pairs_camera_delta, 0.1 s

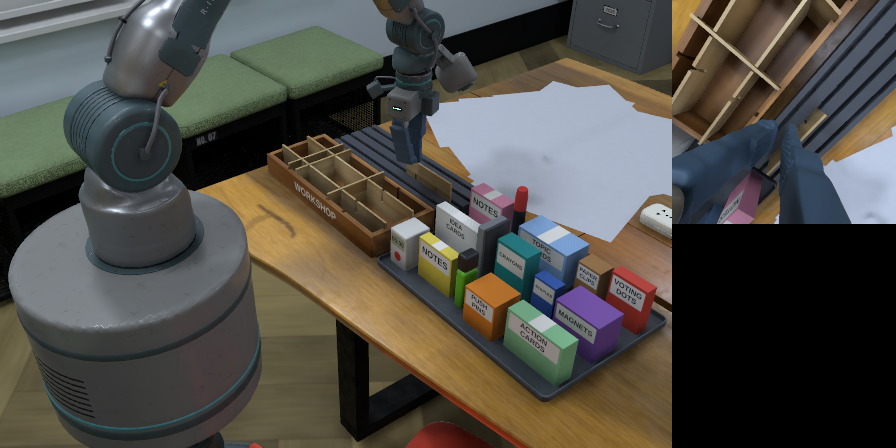R 142 -128 1384, 4 82 58, 53 -50 68, 10. Base. Camera 1556, -3 -81 -58

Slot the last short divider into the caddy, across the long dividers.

position x=+16 y=+3 z=+6 rotation rx=+0.6 ry=+8.3 rz=+5.6 | base forward=+0 left=+0 turn_left=+0.0
